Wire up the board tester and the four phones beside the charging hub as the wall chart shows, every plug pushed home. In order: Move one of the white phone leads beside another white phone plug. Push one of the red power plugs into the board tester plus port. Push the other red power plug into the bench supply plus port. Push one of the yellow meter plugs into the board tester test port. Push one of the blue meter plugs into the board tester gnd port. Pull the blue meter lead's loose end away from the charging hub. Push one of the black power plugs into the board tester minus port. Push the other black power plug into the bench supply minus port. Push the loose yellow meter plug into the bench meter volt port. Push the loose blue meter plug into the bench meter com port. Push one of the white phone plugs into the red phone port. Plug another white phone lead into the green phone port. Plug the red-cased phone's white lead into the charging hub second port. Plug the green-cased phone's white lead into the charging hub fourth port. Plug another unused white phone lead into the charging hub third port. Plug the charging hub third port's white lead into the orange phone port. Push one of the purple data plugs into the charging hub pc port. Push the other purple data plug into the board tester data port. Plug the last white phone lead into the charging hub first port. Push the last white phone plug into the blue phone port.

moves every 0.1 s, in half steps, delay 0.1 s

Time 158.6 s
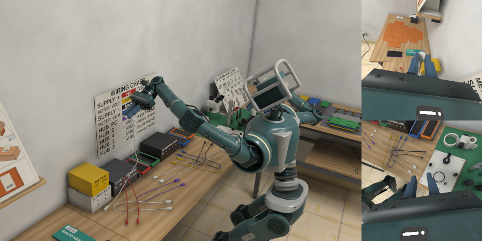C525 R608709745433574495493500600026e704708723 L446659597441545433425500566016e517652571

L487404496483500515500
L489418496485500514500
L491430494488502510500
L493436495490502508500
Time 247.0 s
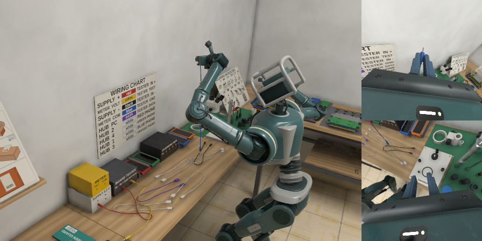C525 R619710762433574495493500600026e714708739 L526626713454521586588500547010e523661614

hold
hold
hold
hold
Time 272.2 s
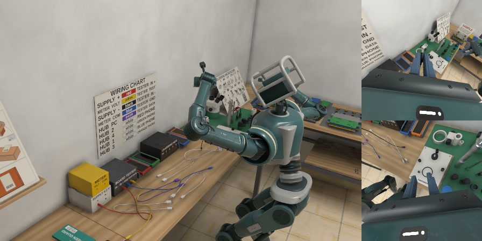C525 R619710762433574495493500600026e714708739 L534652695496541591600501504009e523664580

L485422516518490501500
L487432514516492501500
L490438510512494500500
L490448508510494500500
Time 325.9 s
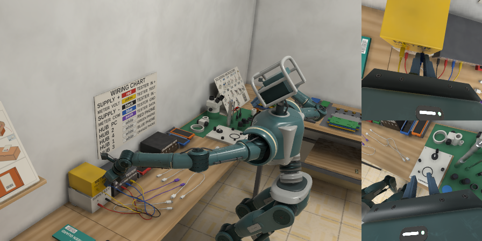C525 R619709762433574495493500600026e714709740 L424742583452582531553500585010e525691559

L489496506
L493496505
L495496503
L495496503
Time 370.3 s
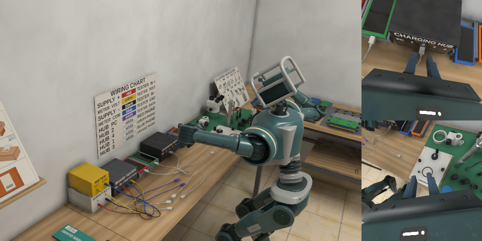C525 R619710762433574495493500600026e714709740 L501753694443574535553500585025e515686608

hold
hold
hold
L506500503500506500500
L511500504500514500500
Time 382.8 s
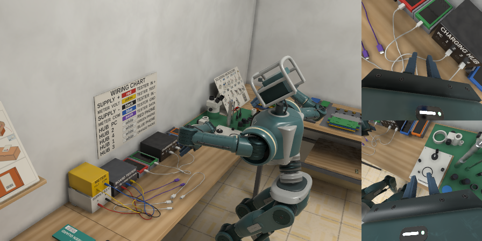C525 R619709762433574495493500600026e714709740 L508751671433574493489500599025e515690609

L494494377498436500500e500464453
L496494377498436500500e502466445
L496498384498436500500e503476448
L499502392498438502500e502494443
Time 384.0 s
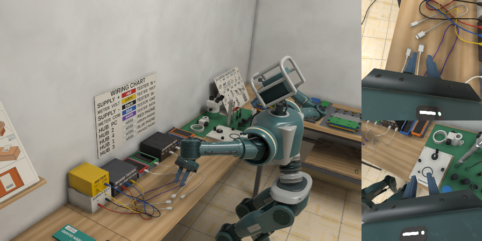C525 R619709762433574495493500600026e714709740 L507759612463574444417500555025e518687575

hold
hold
hold
L495508493
L491516484
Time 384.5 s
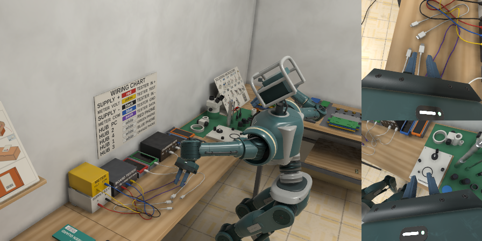C525 R619710762433574495493500600026e714709740 L506760612463574444417500555025e518688574

L484526475
L481532470500498500500
L484534475
L491530482
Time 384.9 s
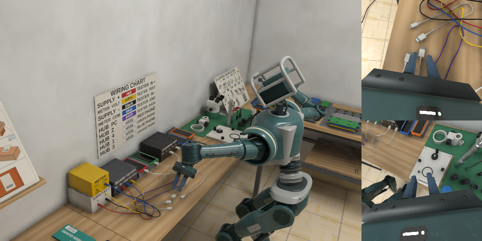C525 R619709762433574495493500600026e714709740 L503766606464574444416500554025e519691571

L494524491
L495518495
L498512498
hold
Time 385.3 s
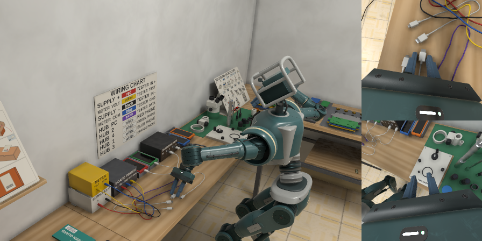C525 R619709762433574495493500600026e714709740 L502770604463574444416500554025e519692570

hold
L500506498500500498475
hold
hold
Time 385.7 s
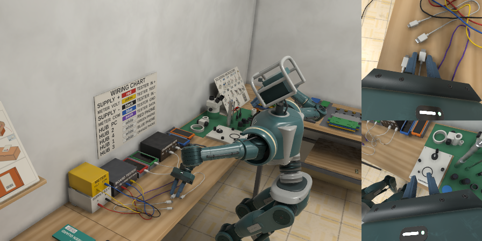C525 R619710762433574495493500600026e714709740 L501770604463574444416499555017e519692570

hold
hold
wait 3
L504494501e499492504
L507480505e499482506
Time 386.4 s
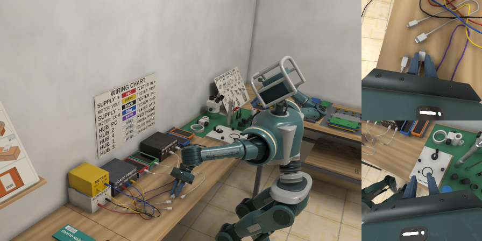C525 R619710762433574495493500600026e714709740 L501770604463574444416499555016e519692570

L510456514e501478506
L514440523500502500500e501476506
L519432540500514500500
L522428559500528500500
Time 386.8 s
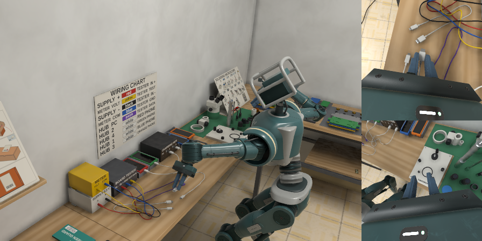C525 R619709762433574495493500600026e714709740 L504760608462575445417500556016e519688571

L527426574498540500500
L533424585498546500500
L534430593500548500500e496446566
L532438603500548500500e501432575
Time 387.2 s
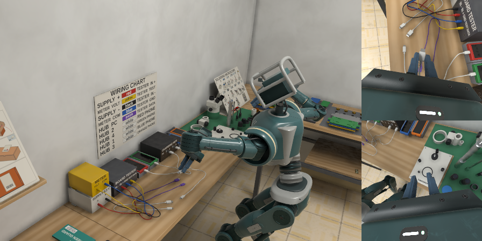C525 R619709762433574495493500600026e714709740 L511742628446574461442500581016e518677583

L529454613500550500500e505444584
L525472620500552500500e506466582
L522492626500552498500e506484582
L517504629502550498500e506496580
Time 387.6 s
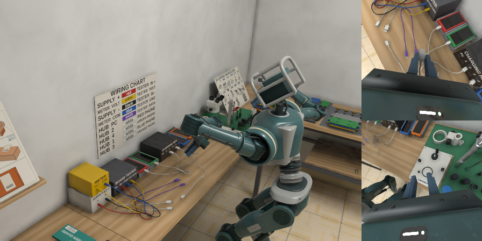C525 R619710762433574495493500600026e714709740 L517735653435574484477501597016e519668601

L514516628502550500500e505508574
L508526627502552500500e505516564
L500538622502554498500e499534549
L488548614502552498500e496544536
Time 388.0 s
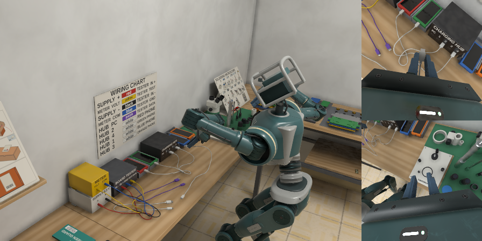C525 R619710762433574495493500600026e714709740 L519739678433574506510501600016e520670614

L471564596502550498500
L456574577500546500500
L453570557502538500500
L458560539502528500500
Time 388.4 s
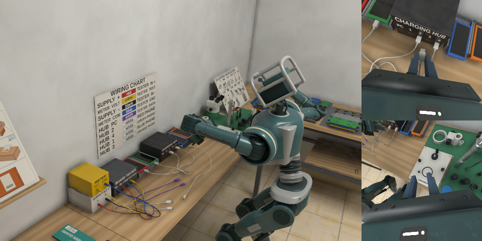C525 R619710762433574495493500600026e714708739 L512752697440575528543501590016e518679619

L465552524502516500500
L469542517e499524506
L476528512
L484512507
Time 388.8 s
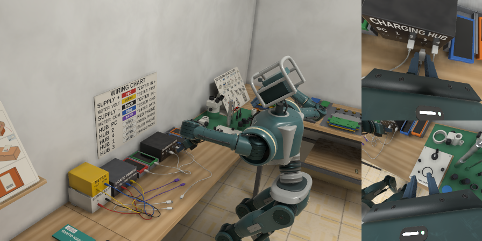C525 R619710762433574495493500600026e714709740 L505762703443574535552500585016e517687620

L491504504
L493502503
hold
hold
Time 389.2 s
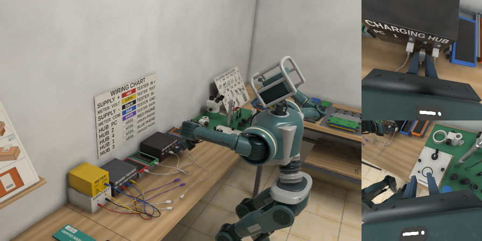C525 R619709762433574495493500600026e714709740 L503763704443574535552500585016e518688621

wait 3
L495500503
L493500507
L493500507
L491500504
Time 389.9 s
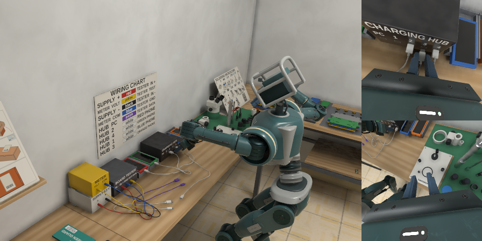C525 R619709762433574495493500600026e714709740 L502763704443574535552500585016e518688621

L491500504
L491500506
hold
hold
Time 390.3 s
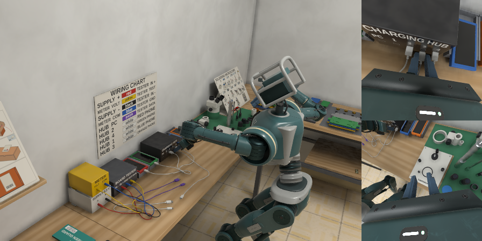C525 R619709762433574495493500600026e714709740 L501763705443574535552500585016e518688621

L491500504
L486502508502502502500
L482502511501500504500
L480504511503500505500
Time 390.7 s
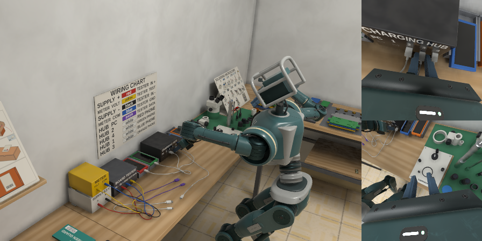C525 R619709762433574495493500600026e714709740 L500763706443574535552500585016e518689622

hold
hold
L491502504
L495500503500500500500
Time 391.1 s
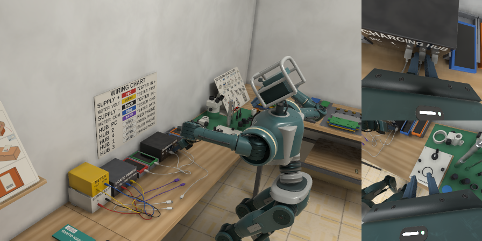C525 R619709762433574495493500600026e714709740 L499763706442573536552500585016e518689622

L498500500498500498500
L502500498
hold
L502500498
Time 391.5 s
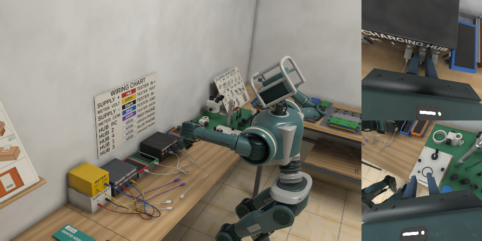C525 R619710762433574495493500600026e714709740 L499763706443574535552500585016e518689622

hold
hold
L502500498500500500510
L502500498500500500509
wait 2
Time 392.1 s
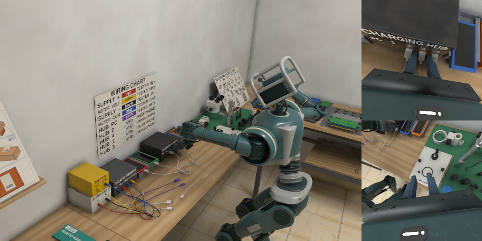C525 R619709762433574495493500600026e714709740 L500763706443574535553500585025e518689621

L502494498
L505482495
L514468490e501472494
L528460483
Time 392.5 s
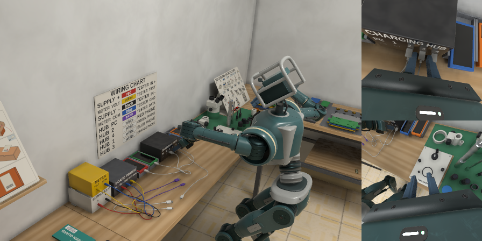C525 R619710762433574495493500600026e714709740 L500761705443574535553500585025e518688621

L530462481
L525470484
L516482489
L507492495
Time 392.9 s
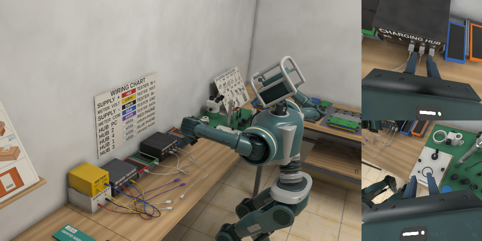C525 R619710762433574495493500600026e714709740 L506753702443574536553500585025e518682618

hold
hold
hold
L502500490498492500497
L500498476498484500500
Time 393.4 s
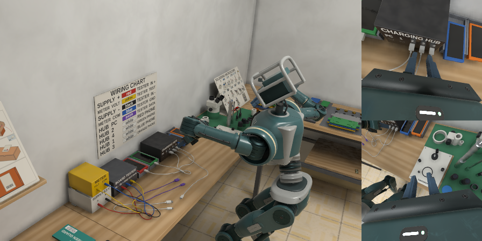C525 R619710762433574495493500600026e714709740 L507753701443574535553500585025e518681617

L501496451500472500500
L501496429500458500500e497494485
L501498415500448500500e499494492
L502498407500442502500e498496489
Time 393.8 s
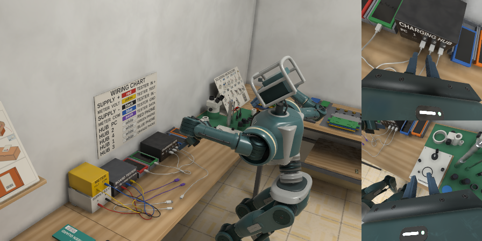C525 R619709762433574495493500600026e714709740 L507752692437575523534500594022e517681616

L504496401500440502500e497500485
L504496399500440500500
L506496399498440500500
L508496400498440500500
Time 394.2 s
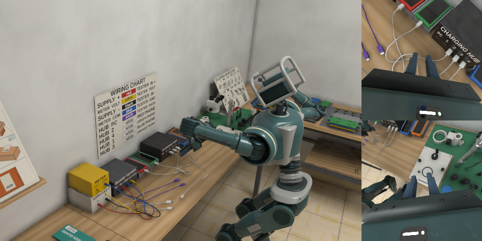C525 R619710762433574495493500600026e714709740 L508751671433574495492499600022e516680612

L510496400498440500500
L510498400498438500500e495504462
L509498402498438500500e498490463
L511498404500440502500e501484462
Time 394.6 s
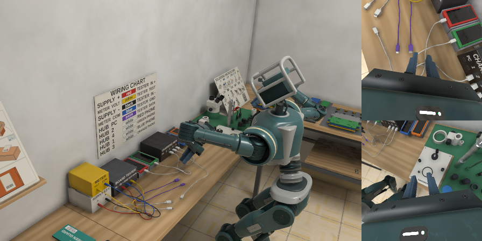C525 R619710762433574495493500600026e714709740 L511751650442575467450500587022e515682605

L514502411500440502500e499494459
L512506419498442500500
L512512423498452498500
L509516426500466500500
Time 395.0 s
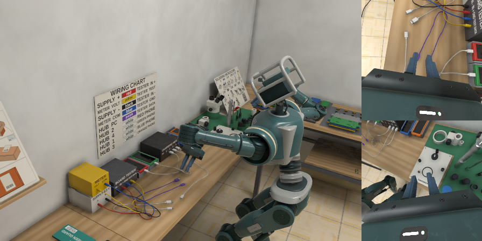C525 R619709762433574495493500600026e714709739 L513751631462574445418500557022e515681595

L506526430500482500500
L505534436
L504530454
L503520474
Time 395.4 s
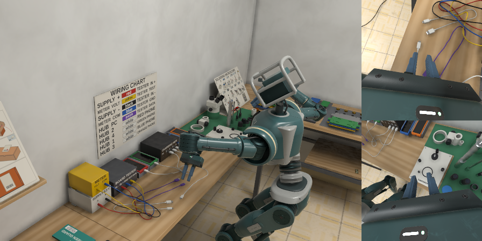C525 R619710762433574495493500600026e714709739 L515757616472575440410500543022e516685583

L502510490
L501504496
L500502498
hold
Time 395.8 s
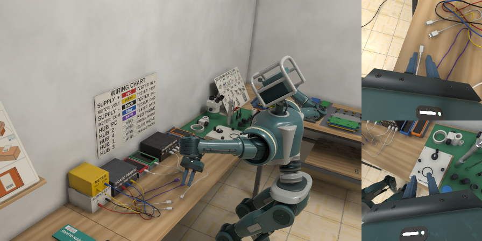C525 R619710762433574495493500600026e714709739 L516759612472574440410500543022e517686580

hold
hold
L495506493
L493516484
L489526472500498500500
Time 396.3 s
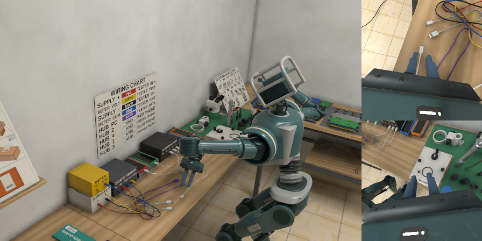C525 R619710762433574495493500600026e714709739 L515760611472574440410500543022e517686579

L486534467
L487534471500498500500
L491528482
L496524489e500504502
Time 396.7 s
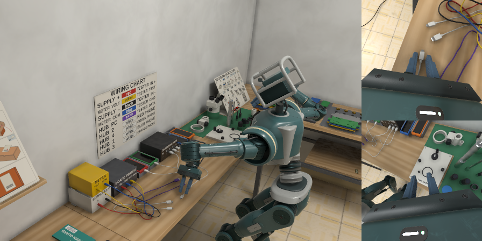C525 R619709762433574495493500600026e714709739 L512767605473574439409500541022e518689574

L497520493
hold
L500504500
L500504500500500500478
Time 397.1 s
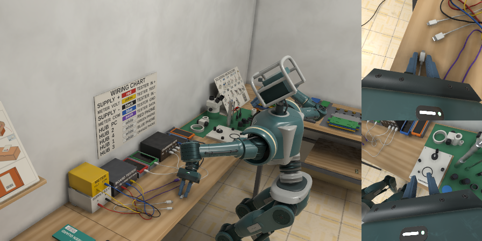C525 R619710762433574495493500600026e714708739 L512770604472574439409500541022e518690574

hold
hold
hold
hold
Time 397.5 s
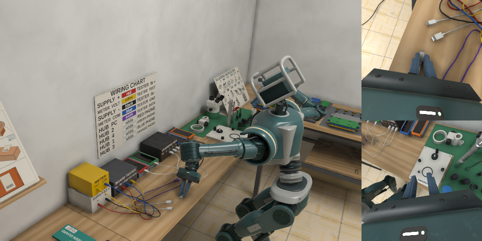C525 R619710762433574495493500600026e714708739 L512770604472574439409499542012e518690575

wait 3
L506492501
L507476507
L507454518
L513440529500502500500
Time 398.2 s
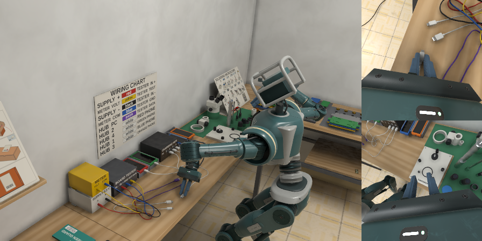C525 R619710762433574495493500600026e714708739 L513767605472574439409500541012e518688575

L524434547500512500500
L533434565498524500500
L538432580498534500500e492450578
L543430589500538500500e503424596
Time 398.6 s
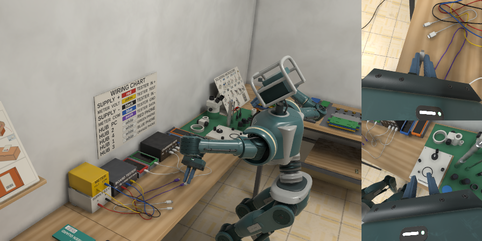C525 R619709762433574495493500600026e714708739 L517754614467574442413500550012e517684581

L548434596500538500500e520402613
L549440600500538500500e534404614
L546452606500538498500e547416610
L547460610500538498500e551438603
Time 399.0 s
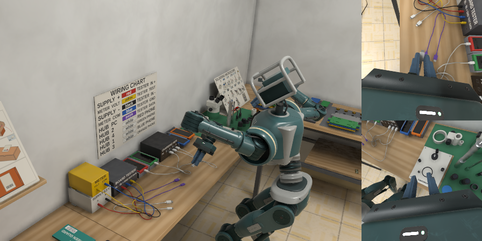C525 R619710762433574495493500600026e714709740 L527740635451574454431500573012e520665604

L547472614500538498500e559448600
L546480618500540498500e558464594
L547486622502540500500e552486586
L547490622502538500500e545504579
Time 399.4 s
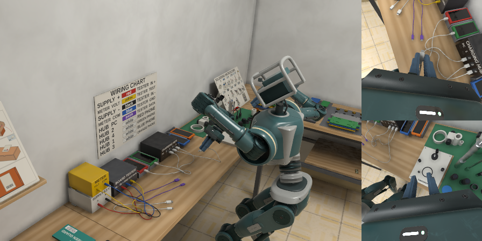C525 R619709762433574495493500600026e714708740 L537733660440574469455501589012e532653626

L545494624502538498500e542510573
L541498625502540498500
L534506628502542500500
L525516631500544500500e528540558
